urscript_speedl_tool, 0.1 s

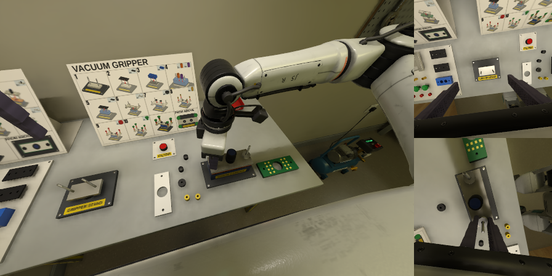R 22 381 215, 0 100 0, -18 0 -98, 23. L -401 203 164, 0 100 0, 97 0 24, 128. Base. Head -14 51. Camera 1286, 0 78 63, 100 0 0

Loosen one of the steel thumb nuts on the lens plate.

speedl(in_tool([0.000, -0.006, 0.001, -0.02, 0.00, -0.03]), a=5) # right
rq_move(186) # right
speedl(in_tool([0.000, 0.000, 0.000, 0.00, 0.00, 0.00]), a=5) # left
rq_move(0) # left
set_base([0.000, 0.000, 0.00])
set_head([0.00, 0.00])
